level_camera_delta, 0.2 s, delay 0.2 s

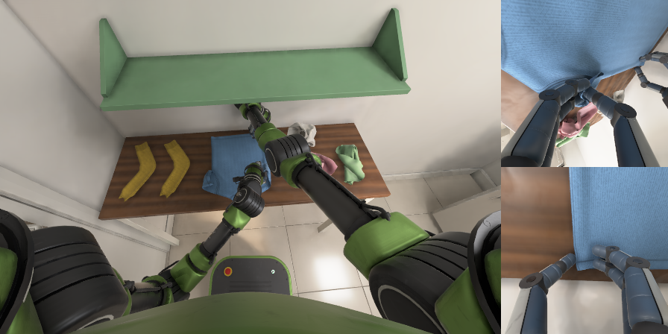R 47 713 629, 0 100 2, -98 0 -22, 23, tips 0 -21 146, 12 19 146, -12 19 147. L 48 678 390, 28 78 56, -15 -54 83, 0, tips 0 6 146, 12 -1 147, -12 -4 148. Base. Camera 1531, 0 85 52, 100 0 0

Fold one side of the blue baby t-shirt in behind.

R498502499500500500490t500506500i500496501m500495500 L500500501t500475486i500519490m500522488
